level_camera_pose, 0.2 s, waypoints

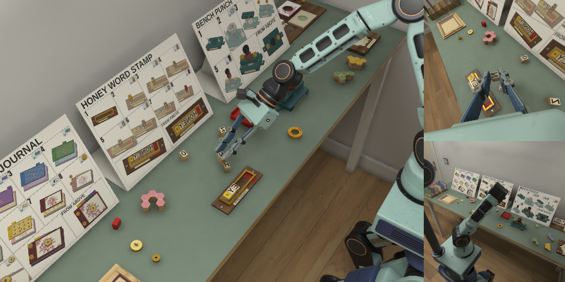R 45 1067 990, -60 72 -35, -51 -1 86, 23. Base. Camera 1175, 1 72 69, 100 -1 0
R511767497440572465449499586023 B500500500

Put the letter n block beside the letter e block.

R517769492448570451432500573013
